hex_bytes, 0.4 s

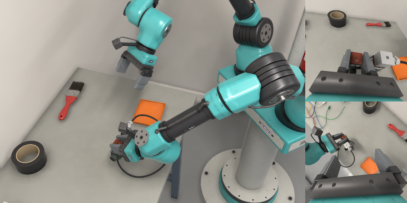R -84 778 862, -46 81 -35, -59 2 81, 93. L -129 954 722, -79 45 42, 48 1 88, 30. Camera 1086, -1 72 69, 100 2 0

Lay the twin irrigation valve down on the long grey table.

80080080080080080000B5AD6D56C8AC57D5640FFF
